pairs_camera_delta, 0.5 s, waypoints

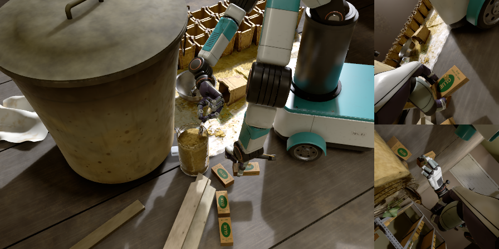R 55 -22 1312, -44 65 -62, 88 45 -15, 0, tips 15 41 121, 23 53 121, 6 55 123, -8 29 64, -17 31 56. L 181 154 1387, -9 77 63, 3 64 -77, 36, tips 15 -19 122, 24 -71 123, 6 -71 122, -8 -28 65, -16 -31 57. Camera 1204, -4 -69 -72

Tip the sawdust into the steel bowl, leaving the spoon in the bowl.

R: position x=+23 y=-19 z=-11 rotation rx=+4.4 ry=-17.8 rz=+3.6 thumb thumb_x=+1 thumb_y=+9 thumb_z=-3 index index_x=+0 index_y=-5 index_z=-1 middle middle_x=+0 middle_y=-4 middle_z=-2 ring ring_x=+0 ring_y=+0 ring_z=-1 little little_x=+0 little_y=+0 little_z=+1 | L: position x=+0 y=+0 z=+0 grip=-15 thumb thumb_x=+1 thumb_y=-10 thumb_z=-2 index index_x=-1 index_y=+8 index_z=-1 middle middle_x=+0 middle_y=+4 middle_z=-1 ring ring_x=+0 ring_y=+0 ring_z=-2 little little_x=+1 little_y=+0 little_z=+1
